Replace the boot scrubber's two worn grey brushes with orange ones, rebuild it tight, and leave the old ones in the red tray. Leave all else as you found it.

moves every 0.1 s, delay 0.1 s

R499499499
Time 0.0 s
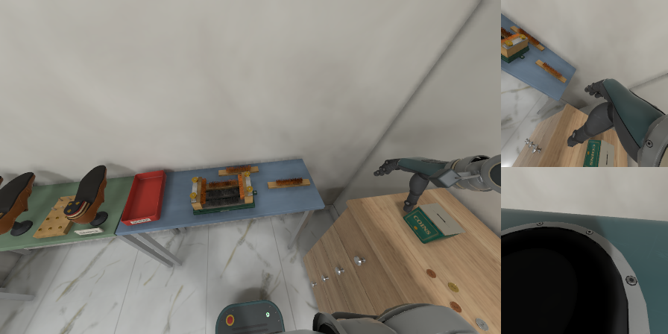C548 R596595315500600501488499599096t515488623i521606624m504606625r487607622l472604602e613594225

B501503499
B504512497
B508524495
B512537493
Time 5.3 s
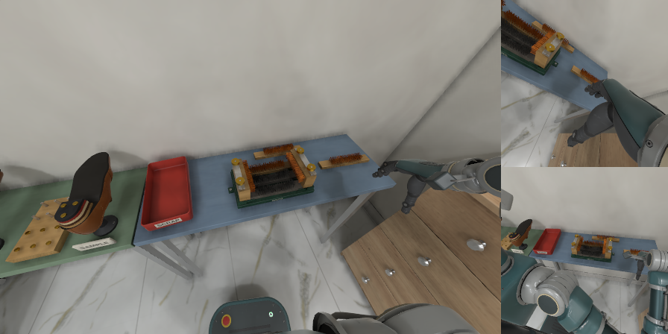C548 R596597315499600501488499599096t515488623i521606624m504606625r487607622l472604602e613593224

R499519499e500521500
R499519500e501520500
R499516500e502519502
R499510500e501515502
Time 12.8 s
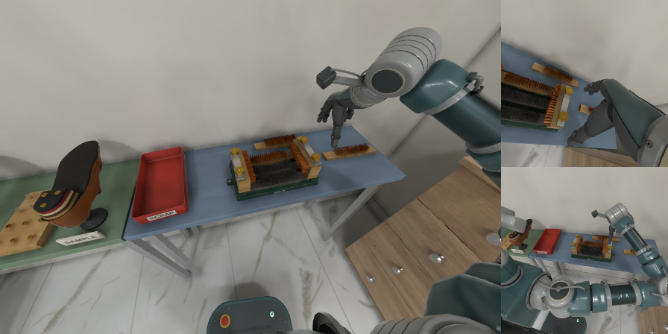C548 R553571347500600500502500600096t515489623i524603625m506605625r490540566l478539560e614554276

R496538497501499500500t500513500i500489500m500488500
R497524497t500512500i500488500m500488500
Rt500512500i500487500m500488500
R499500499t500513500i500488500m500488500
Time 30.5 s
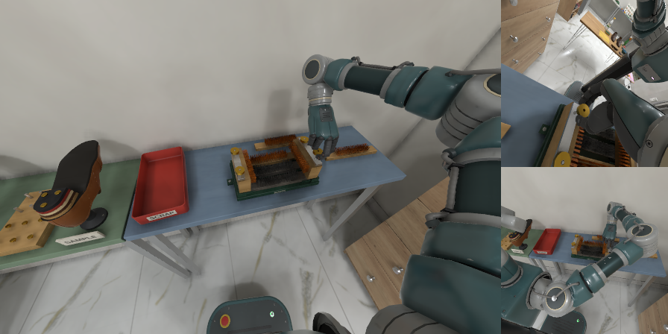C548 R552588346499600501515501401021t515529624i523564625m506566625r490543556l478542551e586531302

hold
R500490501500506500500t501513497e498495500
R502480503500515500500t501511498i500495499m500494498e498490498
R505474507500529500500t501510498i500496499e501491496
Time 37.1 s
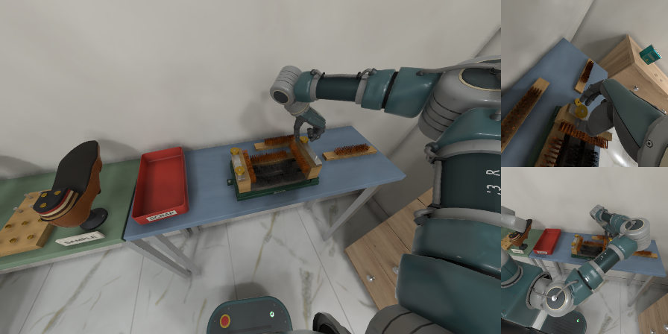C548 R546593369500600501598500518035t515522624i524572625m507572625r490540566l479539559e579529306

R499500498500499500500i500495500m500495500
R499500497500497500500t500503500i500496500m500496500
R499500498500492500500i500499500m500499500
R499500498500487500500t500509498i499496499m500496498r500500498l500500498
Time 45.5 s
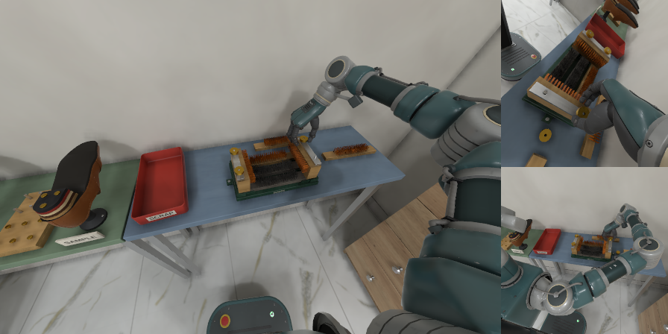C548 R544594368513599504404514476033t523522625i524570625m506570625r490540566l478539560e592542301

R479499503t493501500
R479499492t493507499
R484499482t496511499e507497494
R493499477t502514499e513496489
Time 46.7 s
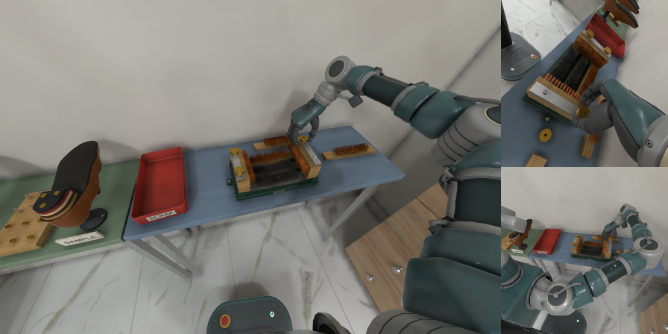C548 R544594369513599504404514477034t521522625i524570625m506570625r490540566l478539560e592542301

R478499502t495502500
R480499490t498505500e498498502
R486499481t501506499e507496494
R496499477500501500500t504506499
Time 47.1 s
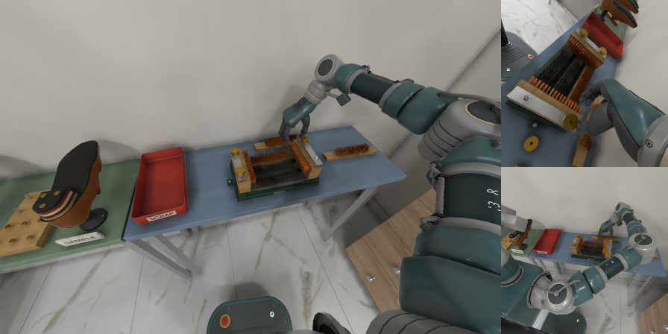C548 R537594369514599505404514476035t511521625i524570625m506570625r490540566l478539560e588542303

R507499478t506502500
R516499485t504498501
R520500495500500501500t502496501
R520499506499500505500t500494501
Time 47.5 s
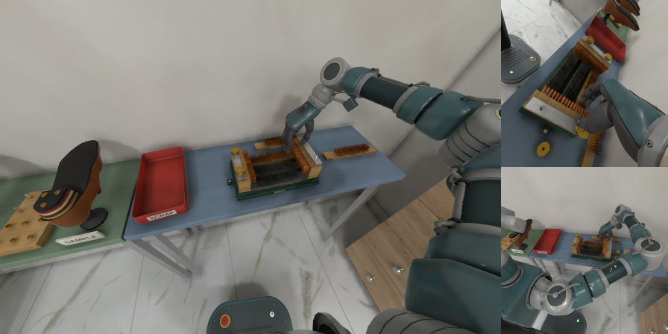C548 R540593363513599505404514477028t517527624i524570625m506570625r490540566l478539560e594541299

R518498516497500511500t499496501
R513498516497500512500t498497500
R505498508498500507500
R500498500t498500500
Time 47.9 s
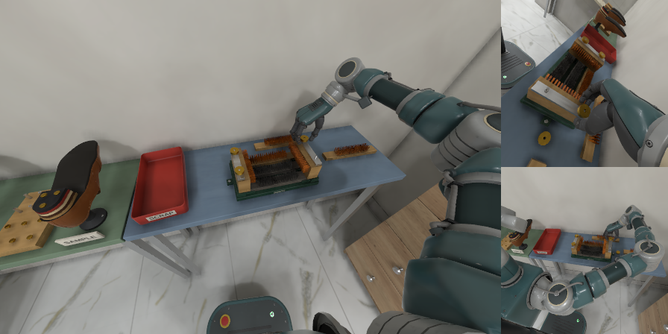C548 R546593368500600501403500476033t516522625i524570625m506570625r490540566l478539560e594545299

R499499498500500500500t499501500
hold
hold
hold
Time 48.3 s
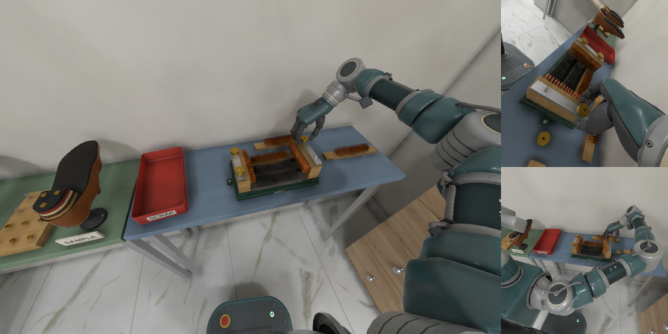C548 R547593368499600501403500476033t515522624i524570625m506570625r490540566l478539560e593545300

hold
R498499498
R498499499
hold
hold
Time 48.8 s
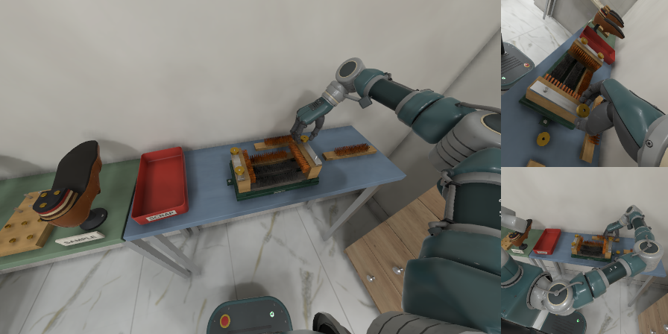C548 R546593368499600501403500476033t515523624i524570625m506570625r490540566l478539560e593545300

hold
R499499498t500505500i500497501m500495500
R499498498
Rt500505500i500495500m500495500
R499497499500499500500t500504499i500497499m500498499
Rt501512497i499494498m500494497r500501498l501500498
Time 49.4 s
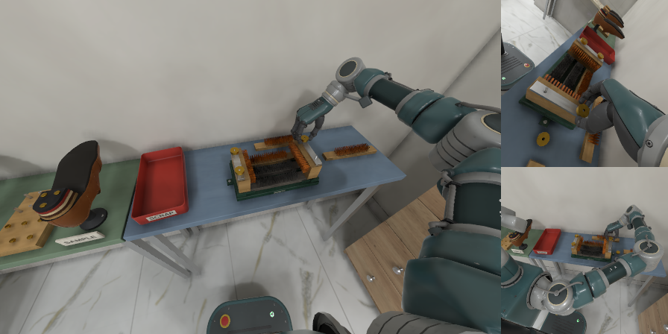C548 R546593368500600501403500476025t515526625i524567626m506566626r490540566l478539560e593545300

Rt501520494i499492498m499490496r500500497
Rt501521493i499491497m499489495l501500497
R499497499501499500500t501518494i499492498m500490496r500500497
R499496499501498500500t500514496i499494499m500491497r500500497l501500497
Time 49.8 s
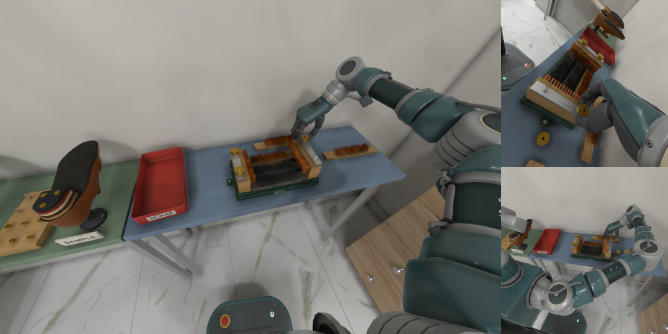C548 R546592368499600501403500476020t516529624i524564625m506565625r490540563l479539558e593545300

R499496499500496500500r500500497e494496505
R498498499500488500500r500500497l500500498
R498499499500477500500r500500497l500500498
R499500499500465500500
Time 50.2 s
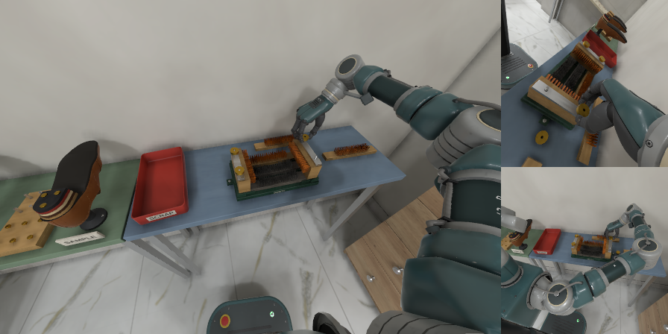C548 R546591368499600501405500468021t516529624i524564625m506565625r491540560l479539555e591544302

R499500499500457499500t500516495r499501498l500501498
R498499499500460499500t500518494i499493497m500490496e459500523
R498499498500468500500t500520494i499492497m500489496
R498499498500472500500r500502499l500501499e470489512
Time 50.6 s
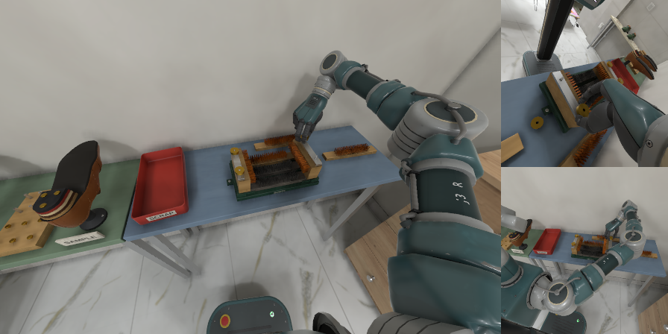C548 R546592368499600501435500424021t516529624i524564625m506565625r490540557l479540552e577545310

R499498498500477500500t500521493i498491497m499488495e473482509
R498493499t500521493i498492498l500501499
R499491498500496500500r500501499e489490503
R499490498e492491501
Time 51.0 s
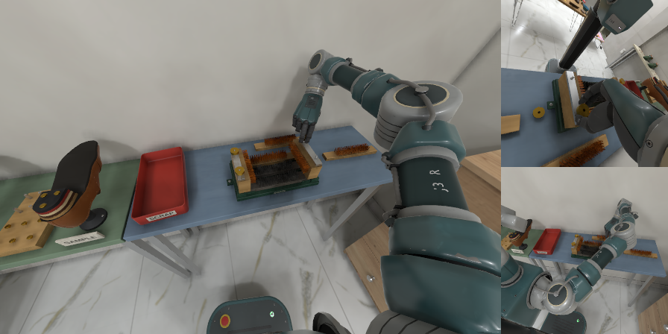C548 R546591368499600501460500408020t516529624i523563625m506565625r490542556l478541551e568540313

R499491499t499518494i499493498m500490496e493494500
Rt499513496i500495498m500492497e494498501
hold
R500499498
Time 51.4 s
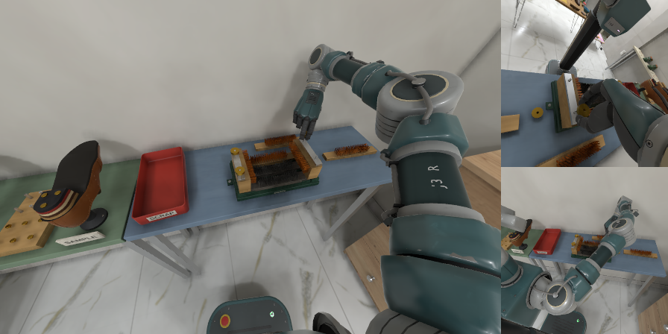C548 R546588368499600501461500408021t515529624i523563625m506565625r490543556l478542551e567536313

Rt500514496
R501496497500502499500t500513496i499497499m500493497
R504491496500507499500t500511497
R513491492500516500500t500510498i499497500m500493498
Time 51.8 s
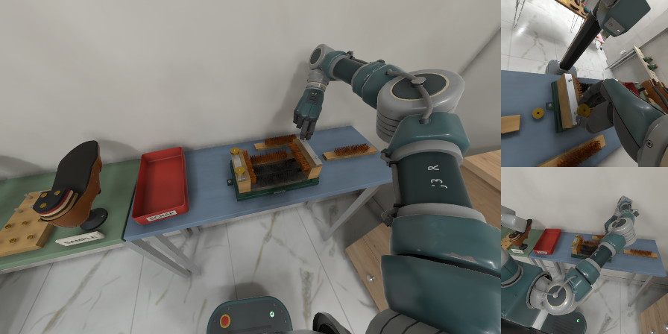C548 R547588368499600501460500408021t515529624i524563624m506565625r490543556l478542551e567536313

R526499486500530500500t499509498m500493498
R537511481500542500500
R542522478500549500500t500511497e573518453
R541532478500549500500t501512497i500496499
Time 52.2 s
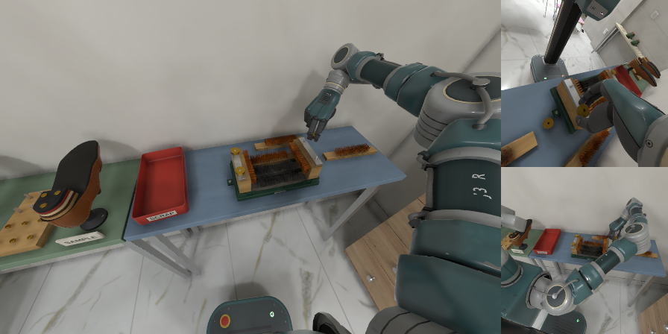C548 R557588364500600501428500430021t514528624i523563625m506566626r490543556l478542551e585535304

R537540481500546500500m500492497
R529546484500538500500
R521550488501527500500e524519470
R512546492501516500500
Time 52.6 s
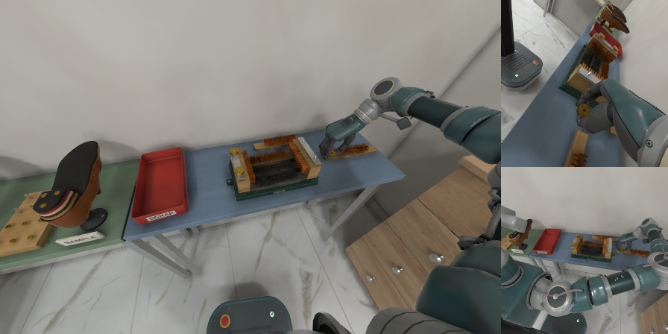C548 R572604357500600500401500487021t515528624i524563625m506566626r490543556l478542551e607544285

R505534496500507500500
R501520498500502500500
Rt500510498i499497499m500493498e500507501
R499501498t500508498i499498499m500495498
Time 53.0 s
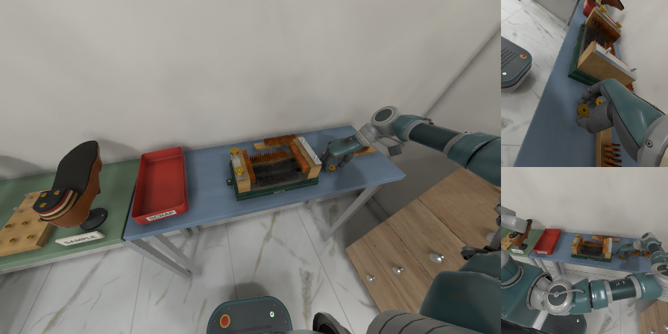C548 R575619355500600500400500502021t515528624i524563625m506565625r490543556l478542551e610549281

Rt500509498m500494498
Rt500511497i499497499
Rt500506499i500498500m500496499
Rt500501500i500499500m500499500
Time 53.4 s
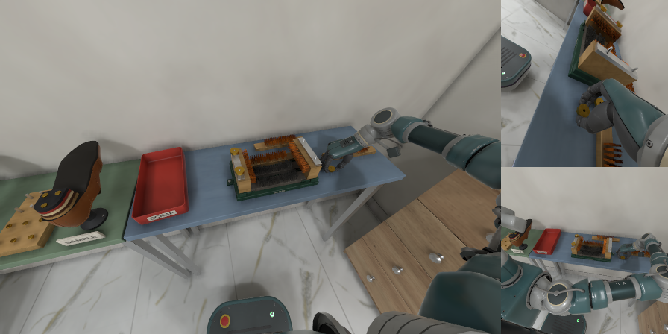C548 R575619355500600501400500503021t515528624i523564625m506565625r490543556l478542551e611550281

Rt500499500i500501500m500501500
Rt500498500i500502500m500502500
R500501499t500497500i500503500m500502500
Ri500503500m500503500
